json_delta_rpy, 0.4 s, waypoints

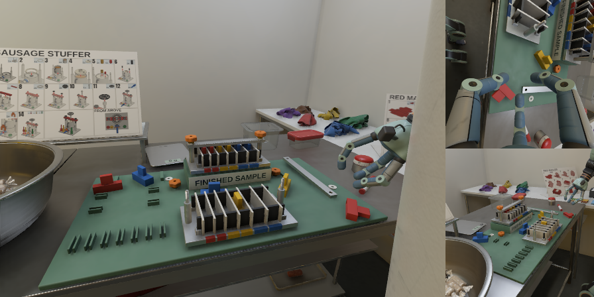R 250 -194 994, 45 36 -82, 85 -45 27, 43, tips 0 -30 146, 25 15 147, -25 14 146. Base. Camera -62 267 1225, 86 -36 -35, -38 -92 2

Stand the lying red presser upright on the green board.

{"arm": {"position": {"x": -20.9, "y": -58.6, "z": -54.8}, "rotation": {"roll": 5.1, "pitch": -8.0, "yaw": 2.5}, "thumb": {"thumb_x": 0.0, "thumb_y": 0.1, "thumb_z": -0.1}, "index": {"index_x": -0.6, "index_y": -0.1, "index_z": -0.1}, "middle": {"middle_x": 0.5, "middle_y": 0.4, "middle_z": 0.3}}, "base": {"forward": -0.2, "left": -0.1, "turn_left": 0.0}}
